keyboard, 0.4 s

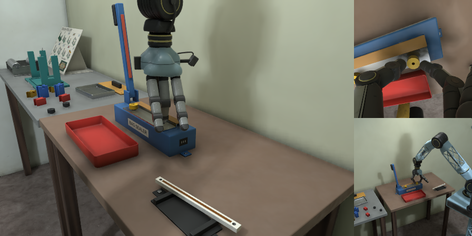R -43 255 699, -1 100 0, 28 0 -96, 27, tips 0 -26 176, 30 121 160, 0 24 178, -30 124 157. Camera 355, 0 36 93, 100 -1 0

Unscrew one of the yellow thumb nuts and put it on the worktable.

> f2 e1 x19 thumb 0 9 -4 index 0 -6 5 middle 0 -15 -6 ring 0 -5 4
